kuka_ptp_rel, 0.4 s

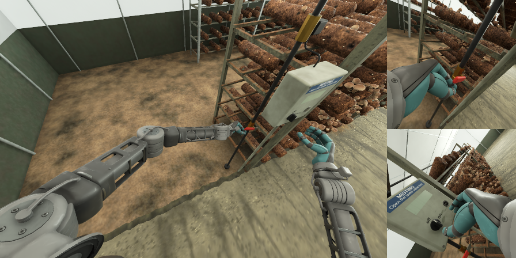R joints 40 30 -38 82 -151 10 -74, 748 -130 1045, 47 88 0, 88 -47 0, 50, tips 15 14 124, 21 79 125, 4 79 125, -12 80 122. L joints 61 21 -83 53 20 -19 124, 774 86 823, 38 -70 -60, -86 -51 4, 0, tips 15 -42 123, 21 -52 126, 4 -50 125, -12 -51 122. Torso joints 332. Base. Camera 217 46 1487, 46 37 -81, 62 -78 0

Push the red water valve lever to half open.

R: PTP_REL {A1 0.12, A2 -0.04, A3 -0.10, A4 -0.20, A5 0.04, A6 -0.12, A7 -0.02}
R: GRIP(50.1)
L: PTP_REL {A1 3.54, A2 -0.79, A3 -3.06, A4 -0.99, A5 6.95, A6 -1.18, A7 -3.45}
L: SET_index({index_x -0.1, index_y 1.1, index_z -0.5})
L: SET_middle({middle_x -0.1, middle_y 1.4, middle_z 0.1})
